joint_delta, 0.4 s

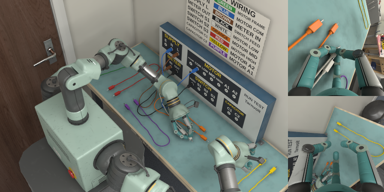R joints 68 76 -64 133 82 -93 -90, 487 -370 199, 64 -6 -77, -76 7 -64, 30, tips 0 -23 146, 20 11 147, -20 11 147. L joints 82 21 -118 84 -40 29 -87, 489 -66 14, -9 -76 -64, -7 -64 77, 4, tips 0 7 141, 10 -2 144, -12 -3 144. Torso joints 394. Base. Camera -261 -752 1411, 40 54 -75, 78 -62 -3

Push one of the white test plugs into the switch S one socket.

R500500500500500500500499t500500500i500500500m500500500 L500500500500500500500522t500482488i467516469m534514471 B500500500
